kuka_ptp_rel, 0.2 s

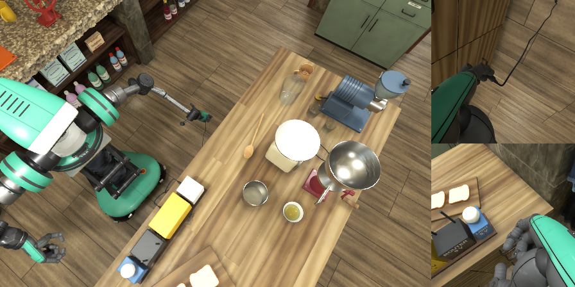R joints -14 91 63 126 97 -87 104, 421 -275 1190, 27 65 -71, 68 -65 -34, 10, tips 17 29 106, 17 65 108, 7 44 74, -10 40 66, -21 39 59. L joints -13 61 -2 77 28 -66 -14, 240 675 662, -63 59 -50, -69 -13 72, 96, tips 15 36 106, 22 -131 107, 3 -131 108, -13 -131 104, -31 -125 83. Torso joints 234. Base. Camera 854 65 2203, -23 30 -93, 78 62 1

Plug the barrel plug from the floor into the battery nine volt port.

R: PTP_REL {A1 -0.05, A2 0.11, A3 -0.05, A4 -0.06, A5 -0.01, A6 0.09, A7 0.02}
L: PTP_REL {A1 0.19, A2 -0.05, A3 -0.11, A4 -0.13, A5 -0.02, A6 -0.01, A7 -0.08}
SET_base({forward 5.8, left 38.3, turn_left 0.15})
